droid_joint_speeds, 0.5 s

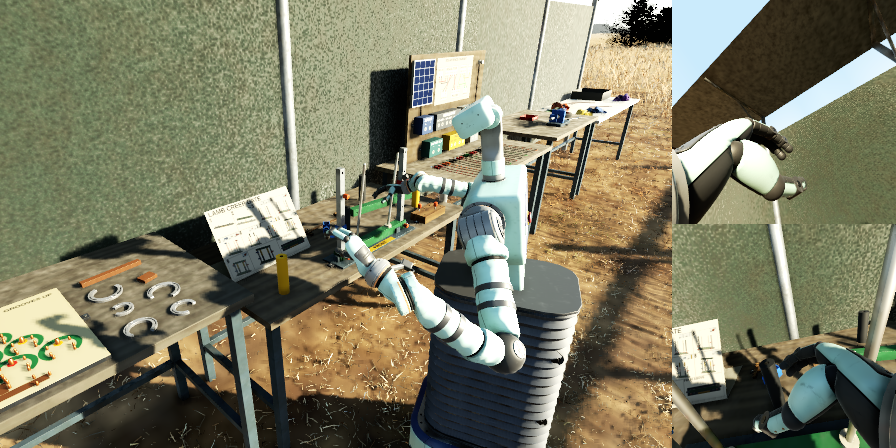R joints 6 61 5 113 54 -46 103, 543 -384 223, 57 61 -55, 74 -67 1, 62, tips 13 2 104, 20 76 105, 5 77 105. L joints -17 42 63 120 136 -37 -18, 352 510 455, 89 -39 -22, -33 -24 -91, 33, tips 13 -17 104, 20 -62 105, 6 -62 105. Torso joints 202. Base. Camera -4 1279 883, 38 -83 -41, -91 -41 -2

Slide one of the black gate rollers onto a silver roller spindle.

[0.50, -0.88, -0.03, -0.72, -1.08, 0.11, 0.20, 0.23, 0.000, 0.000, 0.000, 0.000, 0.000, 0.000, 0.000, 0.000, 0.000, 0.00, 0.00, 0.00, 0.00, 0.00, 0.00, 0.00, 0.59, 0.000, 0.000, 0.000, 0.000, 0.000, 0.000, 0.000, 0.000, 0.000, 0.000, 0.000, 0.000, 0.000]
